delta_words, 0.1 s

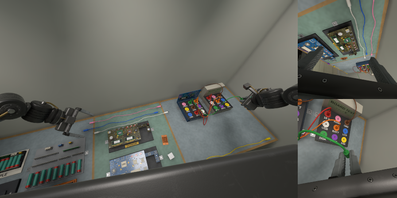R 577 534 398, 23 80 56, 62 -56 55, 11. L -341 562 249, 57 82 8, 21 -24 95, 110. Base. Head -9 53. Camera 766, 0 80 60, 100 0 0

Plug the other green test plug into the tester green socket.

R left 30 down 9 away 35 tipaway 11 cw 13 tipleft 25 close 11 L right 0 B500500500
